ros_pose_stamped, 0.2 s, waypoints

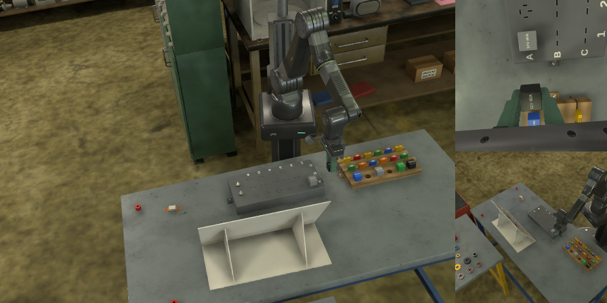R 566 135 120, 0 1 -100, -97 -24 0, 27. Base. Camera 1976 -102 1406, -76 -8 -64, -2 100 -9
pose: {position: {x: 0.5657, y: 0.1353, z: 0.1203}, orientation: {x: -0.789, y: 0.615, z: 0.001, w: 0.003}}
gripper: {position: 0.0268}
base: {forward: 0.0000, left: 0.0000, turn_left: 0.000}

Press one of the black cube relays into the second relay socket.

pose: {position: {x: 0.5776, y: 0.0856, z: 0.1205}, orientation: {x: -0.789, y: 0.615, z: -0.001, w: 0.001}}
gripper: {position: 0.0000}
base: {forward: -0.0002, left: -0.0001, turn_left: 0.000}
